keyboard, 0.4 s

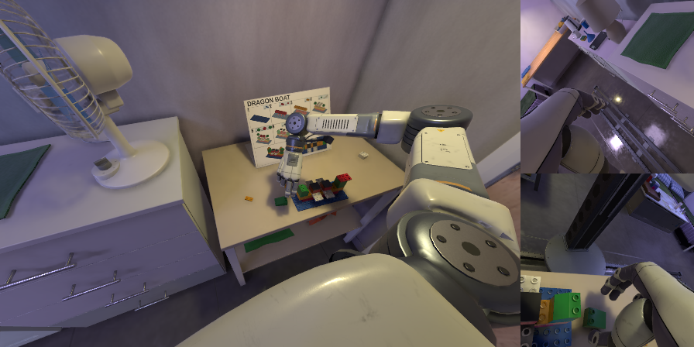R 115 510 391, 0 100 0, -25 0 -97, 50, tips 15 14 125, 24 79 125, 6 79 125, -10 40 66, -22 39 60. L -345 79 41, -1 100 -6, 100 2 4, 96, tips 15 12 123, 21 -106 124, 4 -106 125, -13 -107 122, -28 -104 102. Base. Head -29 48. Camera 601, 0 74 67, 100 0 0

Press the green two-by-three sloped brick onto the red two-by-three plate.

R> a19 f24 s7 q15 x1
